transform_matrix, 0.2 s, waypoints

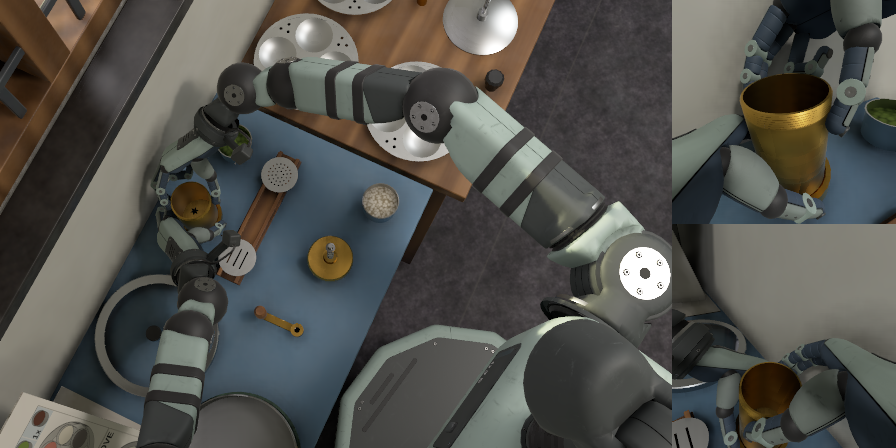R 613 -5 89, -40 46 -79, 76 65 0, 56, tips 13 1 105, 20 70 105, 5 70 105, -9 34 56. L 608 -2 15, 13 -66 -74, -98 -20 1, 64, tips 13 0 105, 20 -76 106, 6 -77 105, -9 -36 46. Base. Camera 252 124 1272, 13 -19 -97, -80 -61 1
right matrix: -0.514 0.760 -0.397 0.613 0.602 0.650 0.464 -0.005 0.611 -0.001 -0.792 0.089; gripper: 0.056; thumb: 0.013 0.001 0.105; index: 0.020 0.070 0.105; middle: 0.005 0.070 0.105; ring: -0.009 0.034 0.056
left matrix: 0.152 -0.980 0.130 0.608 -0.724 -0.199 -0.660 -0.002 0.673 0.006 -0.740 0.015; gripper: 0.064; thumb: 0.013 0.000 0.105; index: 0.020 -0.076 0.106; middle: 0.006 -0.077 0.105; ring: -0.009 -0.036 0.046
base: 0.000 0.000 0.000

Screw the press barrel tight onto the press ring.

right matrix: -0.441 0.829 -0.343 0.611 0.657 0.559 0.506 -0.005 0.611 -0.002 -0.791 0.089; gripper: 0.039; thumb: 0.014 0.022 0.104; index: 0.019 0.063 0.105; middle: 0.005 0.064 0.104; ring: -0.009 0.034 0.053
left matrix: 0.155 -0.980 0.125 0.608 -0.724 -0.199 -0.660 -0.002 0.672 0.012 -0.740 0.014; gripper: 0.049; thumb: 0.016 -0.040 0.099; index: 0.017 -0.058 0.105; middle: 0.006 -0.057 0.102; ring: -0.009 -0.036 0.047
